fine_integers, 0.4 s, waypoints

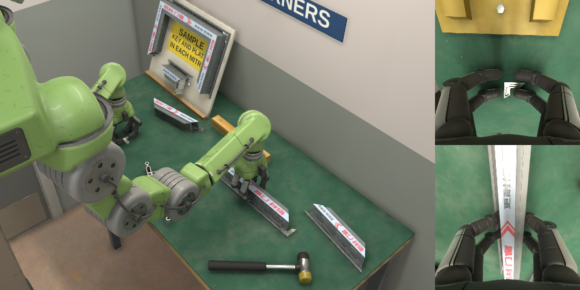R 579 -106 24, 0 0 -100, 100 2 0, 14, tips 19 -14 146, 18 16 146, -18 16 146, -18 -15 146. L 425 358 2, 0 0 -100, 100 1 0, 20, tips 18 18 130, 18 -18 130, -18 -18 131, -18 18 131. Base. Camera -118 -808 1119, 47 57 -68, 77 -63 0
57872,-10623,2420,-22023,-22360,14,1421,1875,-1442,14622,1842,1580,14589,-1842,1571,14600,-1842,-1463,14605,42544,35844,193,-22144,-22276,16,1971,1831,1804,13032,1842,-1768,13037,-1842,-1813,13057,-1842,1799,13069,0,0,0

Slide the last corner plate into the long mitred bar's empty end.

57795,-10637,2240,-22031,-22358,24,0,1888,1141,13317,1842,-2130,12387,-1842,-2037,12499,-1842,2128,12510,42623,35875,-11,-22151,-22269,5,1975,1829,1831,13108,1842,-1833,13015,-1842,-1756,13067,-1842,1814,13069,-18,-9,0
